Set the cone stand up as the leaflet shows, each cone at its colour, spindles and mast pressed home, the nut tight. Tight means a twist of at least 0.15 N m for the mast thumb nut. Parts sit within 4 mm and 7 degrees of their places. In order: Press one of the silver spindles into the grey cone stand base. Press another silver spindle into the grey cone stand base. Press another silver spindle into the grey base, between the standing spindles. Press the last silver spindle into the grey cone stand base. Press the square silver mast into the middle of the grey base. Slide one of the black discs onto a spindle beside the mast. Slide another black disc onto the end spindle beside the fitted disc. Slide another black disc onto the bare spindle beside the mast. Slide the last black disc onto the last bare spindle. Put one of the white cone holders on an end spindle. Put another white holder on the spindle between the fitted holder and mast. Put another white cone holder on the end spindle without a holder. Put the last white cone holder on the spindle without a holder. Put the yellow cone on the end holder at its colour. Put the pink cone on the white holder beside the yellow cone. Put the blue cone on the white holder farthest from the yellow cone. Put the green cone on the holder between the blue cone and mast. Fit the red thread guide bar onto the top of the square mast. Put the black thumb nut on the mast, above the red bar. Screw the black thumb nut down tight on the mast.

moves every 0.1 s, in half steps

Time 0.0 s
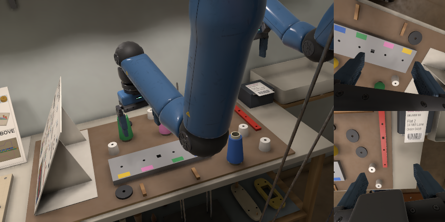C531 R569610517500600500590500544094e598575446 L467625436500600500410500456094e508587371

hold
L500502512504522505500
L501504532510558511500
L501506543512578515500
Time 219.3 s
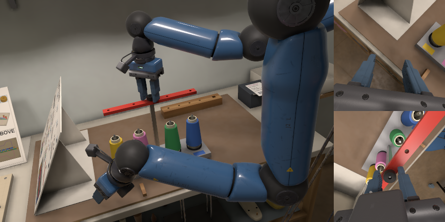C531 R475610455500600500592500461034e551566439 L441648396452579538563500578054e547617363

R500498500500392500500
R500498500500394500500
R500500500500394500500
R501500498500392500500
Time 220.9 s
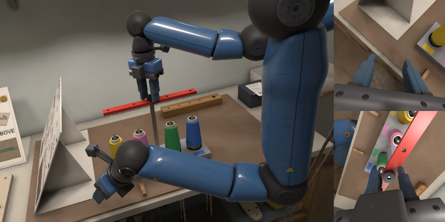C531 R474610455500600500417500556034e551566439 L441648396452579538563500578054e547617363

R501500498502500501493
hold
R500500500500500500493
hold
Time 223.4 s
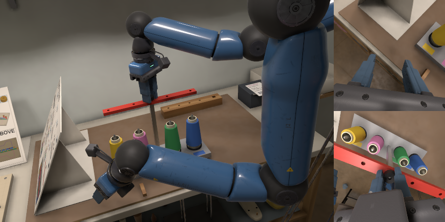C531 R475610455500600500567500575023e551567439 L441648396452579538563500578054e547617363

R500498500499604502500
R500498500500604500500
R500498500500604500500
R498498499499604502500
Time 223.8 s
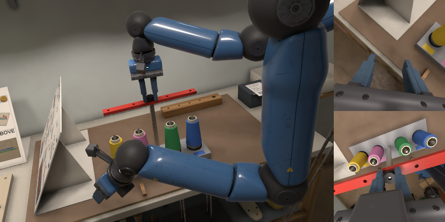C531 R475610455500600500600500506023e551566439 L441648396452579538563500578054e547617363

R500498497499606502500
R500498497500598500500
R498498499500562500500
hold
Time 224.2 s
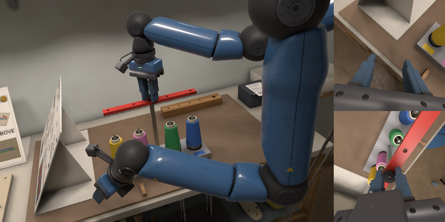C531 R475610455500600500583500444024e551567439 L441648396452579538563500578054e547617363

hold
R500498500500502500500
hold
hold
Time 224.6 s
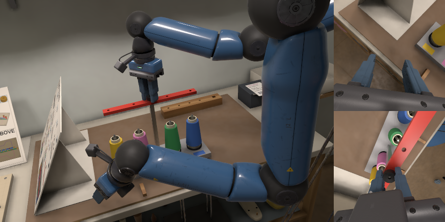C531 R475610455500600500582500443024e551567439 L441648396452579538563500578054e547617363

R500498500500534500500
R500498500500562500500
R500498500500544500500
R500500500500516500500
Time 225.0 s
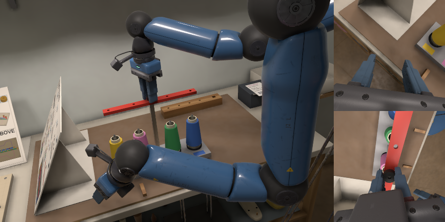C531 R475610455500600500563500422023e551566439 L441648396452579538563500578054e547617363

hold
hold
R500500500500502500514
hold
hold
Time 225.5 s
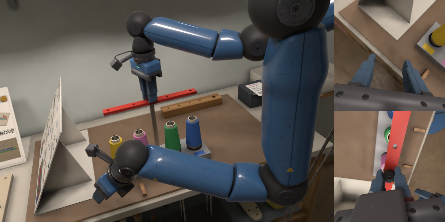C531 R475610455500600500562500421026e551566439 L441648396452579538563500578054e547617363

hold
hold
hold
R502494501
R502474507
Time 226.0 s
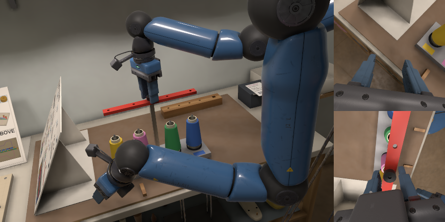C531 R475610455500600500561500421037e551566439 L441648396452579538563500578054e547617363

R503456515500502500500
R506462533500506500500
R511482553500510500500
R520508573500512500500
